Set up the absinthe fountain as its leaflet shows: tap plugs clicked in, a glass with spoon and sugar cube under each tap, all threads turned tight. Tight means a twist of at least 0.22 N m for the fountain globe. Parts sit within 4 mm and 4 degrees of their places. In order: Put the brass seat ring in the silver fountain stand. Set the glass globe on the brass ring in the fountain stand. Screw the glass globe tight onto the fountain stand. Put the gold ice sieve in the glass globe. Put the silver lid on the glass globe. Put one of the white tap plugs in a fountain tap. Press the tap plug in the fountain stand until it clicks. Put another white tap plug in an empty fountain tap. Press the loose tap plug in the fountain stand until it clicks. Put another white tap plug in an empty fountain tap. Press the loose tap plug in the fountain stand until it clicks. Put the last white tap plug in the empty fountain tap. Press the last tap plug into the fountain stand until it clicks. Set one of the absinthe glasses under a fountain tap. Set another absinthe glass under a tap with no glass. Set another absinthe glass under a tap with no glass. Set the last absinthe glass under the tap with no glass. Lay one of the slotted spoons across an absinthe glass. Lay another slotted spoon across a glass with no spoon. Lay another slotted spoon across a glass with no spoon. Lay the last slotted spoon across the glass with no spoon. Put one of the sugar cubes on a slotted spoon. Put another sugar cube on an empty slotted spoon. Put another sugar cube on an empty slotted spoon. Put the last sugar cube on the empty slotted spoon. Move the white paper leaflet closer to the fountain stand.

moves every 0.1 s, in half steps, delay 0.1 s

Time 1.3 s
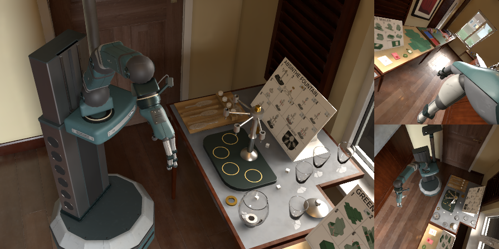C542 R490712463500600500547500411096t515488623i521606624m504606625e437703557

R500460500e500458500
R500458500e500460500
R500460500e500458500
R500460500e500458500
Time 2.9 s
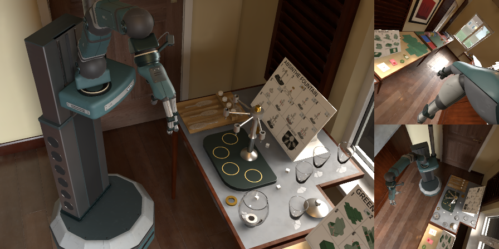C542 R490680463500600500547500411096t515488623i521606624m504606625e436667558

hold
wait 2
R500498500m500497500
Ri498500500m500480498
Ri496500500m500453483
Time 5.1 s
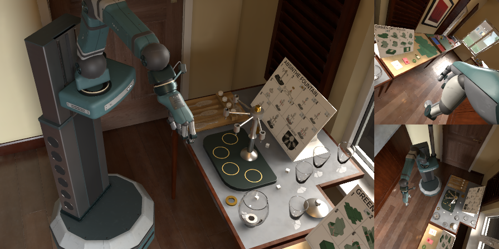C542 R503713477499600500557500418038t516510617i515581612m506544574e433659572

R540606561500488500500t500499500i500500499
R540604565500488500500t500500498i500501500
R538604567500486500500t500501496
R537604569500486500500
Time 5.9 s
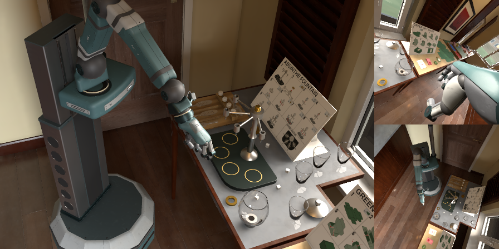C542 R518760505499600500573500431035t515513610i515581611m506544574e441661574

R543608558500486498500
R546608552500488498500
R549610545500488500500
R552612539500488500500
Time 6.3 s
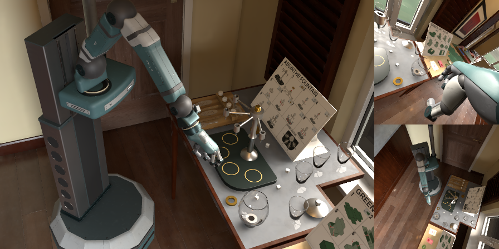C542 R527784517500600500579500439035t515513610i515581611m506544574e453668570

R555612532500490500500
R560612525500490498500
R561612515500492498500
R562612509500492498500
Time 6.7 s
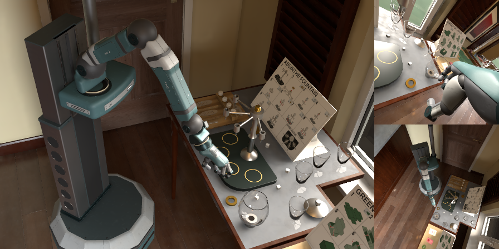C542 R539808524499600500584501446035t515513610i515581611m506544574e470684564

R561604503500494498500
R556594498500496498500
R546576495500496498500
R536556495
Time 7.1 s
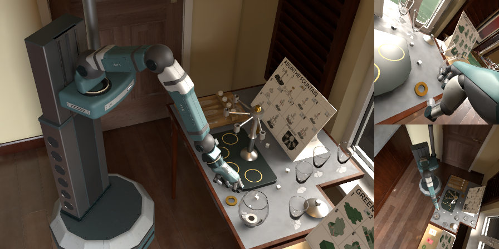C542 R551832525499600500587501450035t515513610i515581611m506544574e483705560

R521532495
hold
R502500498
hold
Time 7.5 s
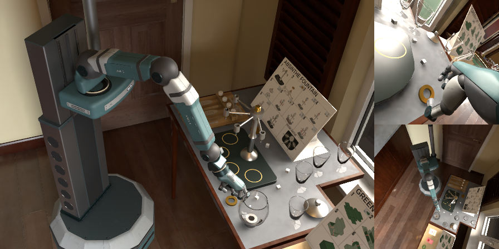C542 R556840525499600500587501451035t515513610i515581611m506544574e486714560

hold
hold
R498508502
R497518505
R499526504
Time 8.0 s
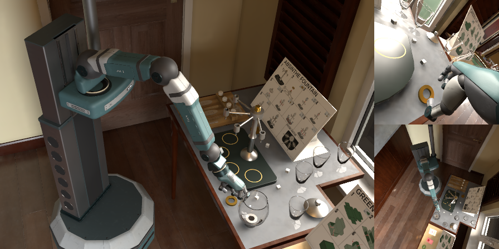C542 R556840525500600500587500451035t515513610i515581611m506544574e486715560

R498530502
R498528500
R500522500
R500516500
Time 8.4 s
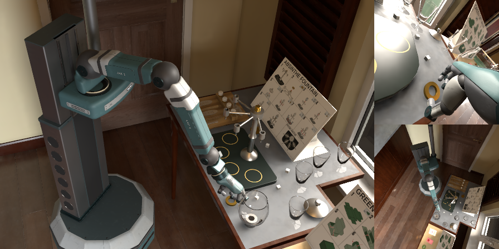C542 R556846525500600500587500451035t515513610i515581611m506544574e487720559

R500510500
R500508500
R500506500
R500504500
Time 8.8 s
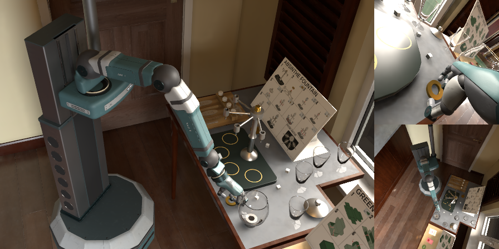C542 R556849525500600500587500451035t515513610i515581611m506544574e488722559

hold
hold
Rt502511496i502489496
Rt500503500i500496499
Rt500506500i501495499m500500497
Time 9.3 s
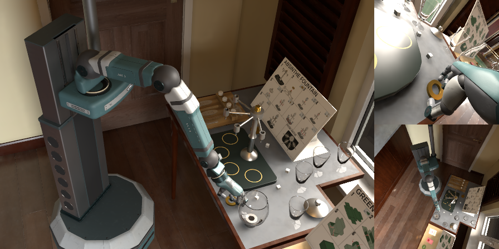C542 R556850525500600500587500451032t516515610i516579611m506544574e488723559

R500500500t499506500i500495499
Rt500507499m500500497
Ri501494498m500500497
R500502500m500500497
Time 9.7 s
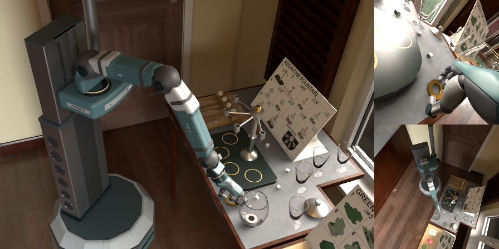C542 R556850525500600500587500451026t515518609i516575610m506544571e488723559

Rm500500497
R500502500t501508495i501492495m500500497
Ri501492496m501500497
R500492500m501500497
R500470500
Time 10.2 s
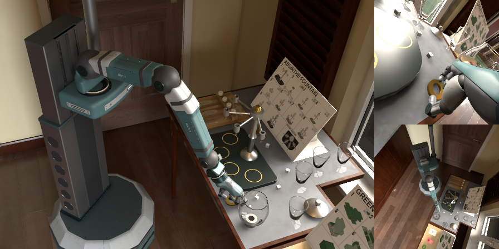C542 R556850525500600500587500451026t516518607i516575608m506544566e488723559

R503442504500498500500t501508498m500501497
R506420513500496500500
R510400523500496500500
R511386533500494500500
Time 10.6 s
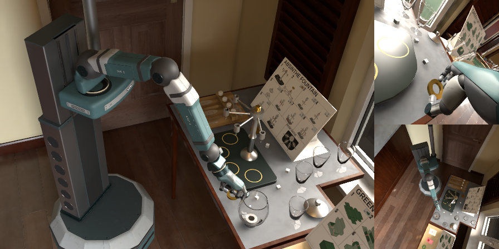C542 R556839527500600500588500452026t516519607i516575608m507545563e486713561

R514378542500492500500
R517376548500490502500
R520378552500490502500
R523380555502490502500
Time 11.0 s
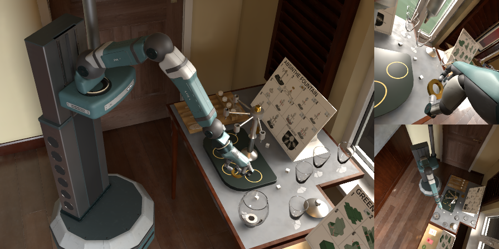C542 R559813535501600499590499457026t516519607i516575608m507545563e480693568

R523382559502490502500
R524384565500488500500
R525392573500486500500
R528400577500486502500
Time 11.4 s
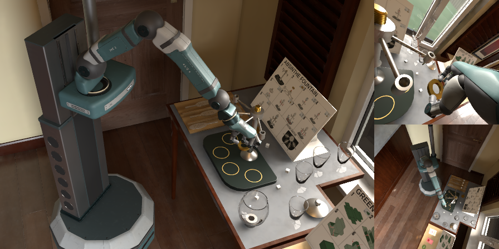C542 R564787547501600500594499465026t516519607i516575608m507545563e472678578

R528416579500486502500
R528436579500486500500
R530458576500486500500
R529478572502488500500
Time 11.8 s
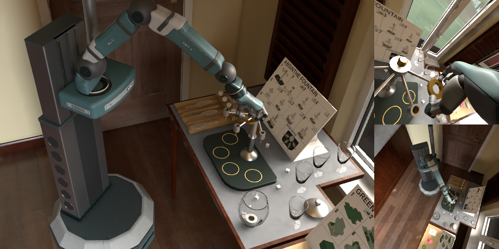C542 R569769564500600499597500475026t516519607i516575608m507545563e466671586

R531494572502488500500
R533510574500486500500
R533522568500488500500
R527528557500490500500
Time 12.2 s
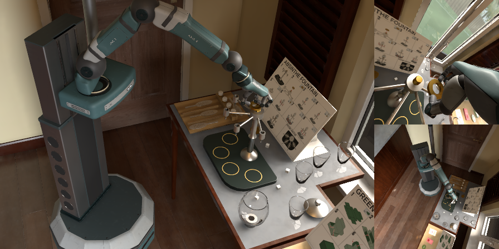C542 R576767579500600500599500485026t516519607i516575608m507545563e469673591

R518522540
R507510519
R501500506500500500500
hold
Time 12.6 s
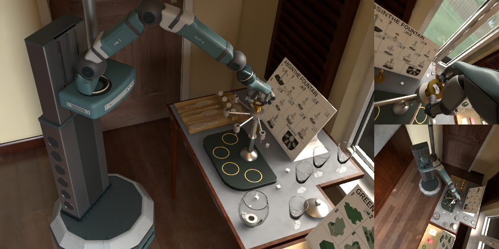C542 R580772588500600500600500490026t516519607i516575608m507545563e473676594

R500500500
R502504500500500498500
R502512500
R502520500
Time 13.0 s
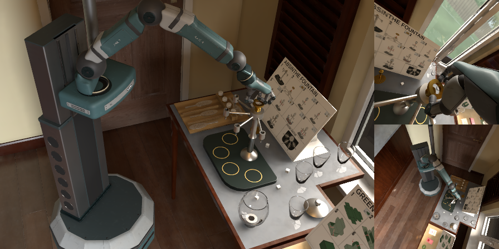C542 R580772588500600500600500490026t516519607i516575608m507545563e474677594

R502524498498498500500
R500524498
R500518500500500498500
R500514500
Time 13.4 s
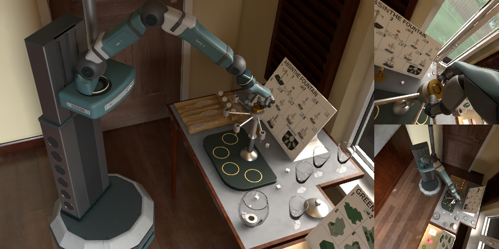C542 R580777587500600499600500491026t516519607i516575607m507545563e476679594

R500510500
R500508500
R500506500
hold
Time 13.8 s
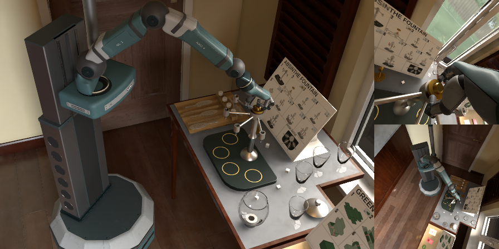C542 R580780588501600499600499491026t516518607i516575607m507545563e476680594

hold
hold
Rt500504499i500496499
Rt499500500i500499500
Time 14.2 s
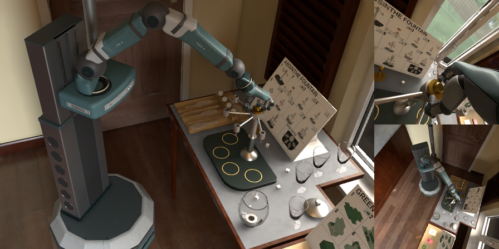C542 R580780588501600499600499491026t516518607i516575607m507545563e477680594

Rt500498500i500502500
Rt499495502i499504501
Rt498493506i499507506m500499503
Rt499494505m500499506
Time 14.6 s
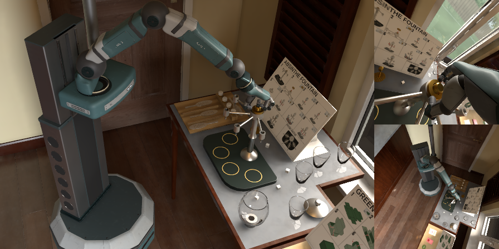C542 R580780588501600499600499491031t516515608i516578608m507545563e477680594

Rt498496504
Rt500498502m500500506
Rt501500500m500500506
Rt501501500
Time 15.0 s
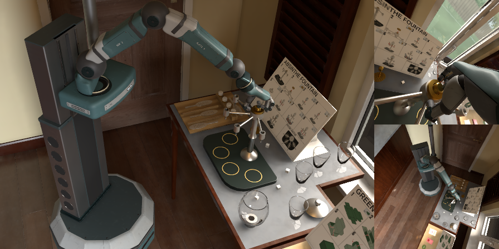C542 R580780588501600499600499491038t515510613i515583614m507544570e477680594

R500498500
Rm499500502
R500498500m499500502
Rm499500502
R500490500m500500502
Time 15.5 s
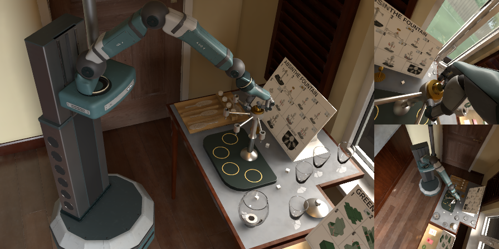C542 R580779588501600499600499491037t515511613i515583614m506544574e476680594

R500476500
R500468500m501500500
R498470500m500500499
R500478500m500500499
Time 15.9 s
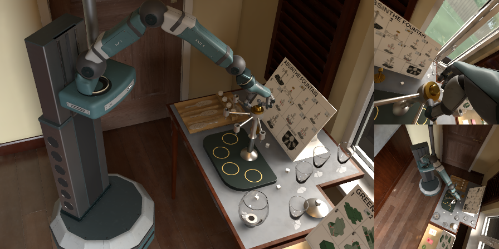C542 R580775588501600499600499491037t515511613i515583614m506544575e475678594

hold
hold
hold
Rt500499500i500502500
Rt501489505i500513502m499503511
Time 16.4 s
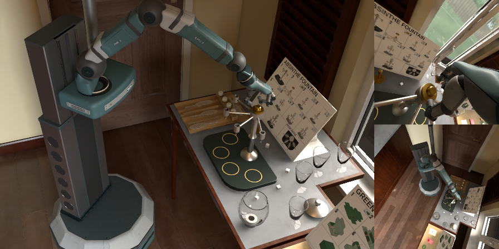C542 R580773588501600499600499491037t515511613i515583614m506544575e474677594

Rt501473506i502528500m498527534
Rt500460497i505540494m498565538
Rt499464489i506531492m499579521
Ri504519493m500558502
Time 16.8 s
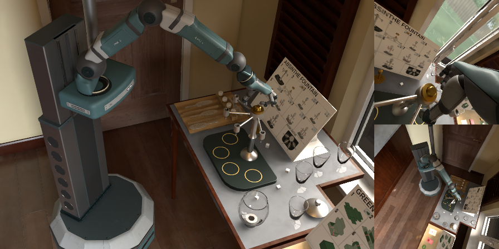C542 R580773588501600499600499491088t516486620i517610614m504568609e474677594

hold
Rt500497497m500511495
hold
R500498488500502502500t500507506i501488510m500490509
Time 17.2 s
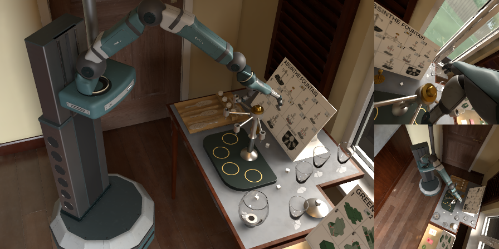C542 R580773588501600499600499491096t515464607i521629607m504627611e474677594

R499496468500506502500t500512509m500488510
R497498442500510500500t500511509i500487510m500487510
R495502416500514500500t500509506i500490507m500489507
R492508394500518500500i500493504m500494503
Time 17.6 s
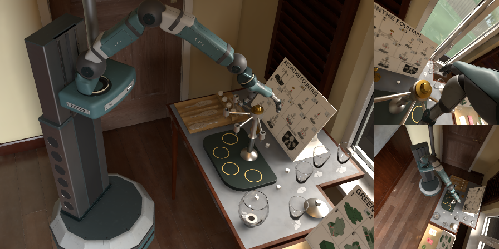C542 R580772581500600500599500487096t515474615i521618617m504618619e474677592

R491516376500520500500t500504502i500494503m500495503
R488528368500522500500t500504502
R486542369500522500500t500505503
R484550371500520500500t500505501i500493502m500496501
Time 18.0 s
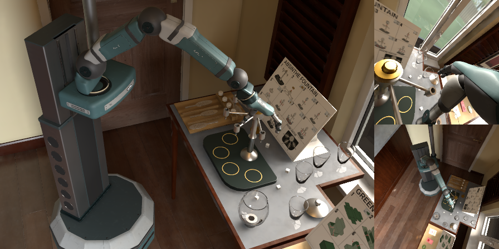C542 R579776556500600500596500472096t516480619i521610622m504611623e475681582

R485558373500520500500t500497498i500499500m500499500
R485562375500518498500t500501501i500501500
R484564379498518498500m500502499
R484564383498516498500
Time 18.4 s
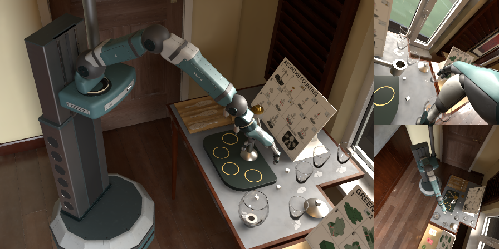C542 R576788529500600500591500458096t515481619i521608623m504609624e479691570

R486560393500516500500
R488550409500512500500
R491538429498510498500
R495524454
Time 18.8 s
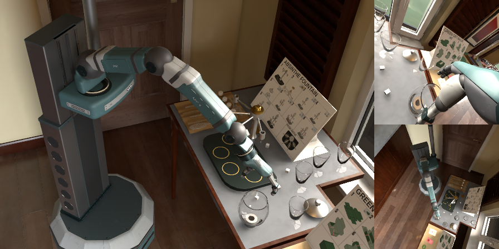C542 R574801506499600501585501447096t515484621i521609622m504610623e482706558

R497510480
hold
R500498500500500500500
hold
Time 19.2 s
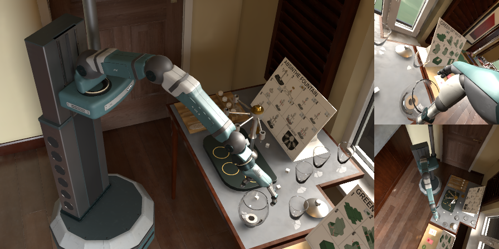C542 R573804500500600500584500445096t515484622i521609622m504610623e482710556

hold
R498510498
R498518498
R500526498
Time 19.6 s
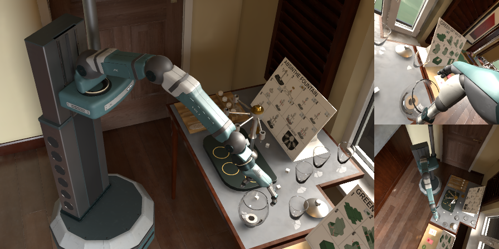C542 R573805500500600500584500445096t515484622i521609622m504610623e482711555

R500530500
R500528500
R498522500
R498516500
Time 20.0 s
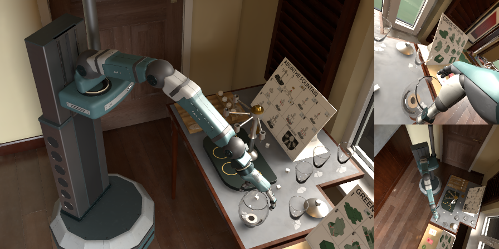C542 R573811500500600500584500445096t515484622i521609622m504610623e483714555

R500510500
R500508500
R500508500
hold
